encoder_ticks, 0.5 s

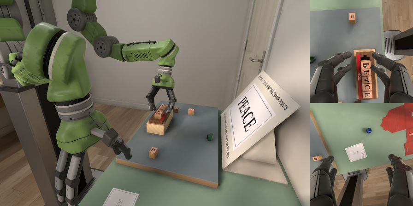R joints 25 -30 64 70 141 125 -142, 416 -330 924, 9 5 -99, -27 -96 -7, 126, tips 18 -74 147, 18 74 147, -18 74 147, -18 -74 147. L joints -5 -26 61 61 59 -117 41, 432 84 890, -3 -34 -94, -100 9 -1, 48, tips 19 32 147, 18 -32 147, -18 -32 147, -18 32 147. Torso joints 814. Base. Camera 620 -553 1212, -29 87 -40, 95 31 -1
2331,1708,2776,2844,3654,3470,432,126,18,-74,147,18,74,147,-18,74,147,-18,-74,147,1995,1753,2739,2742,2721,714,2509,48,19,32,147,18,-32,147,-18,-32,147,-18,32,147,814,0,0,2048

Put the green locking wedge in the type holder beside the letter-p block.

2332,1705,2777,2846,3654,3471,431,126,18,-74,147,18,74,147,-18,74,147,-18,-74,147,1911,2040,2603,2588,2587,670,2252,48,19,32,147,18,-32,146,-18,-32,146,-18,32,146,814,0,0,2048
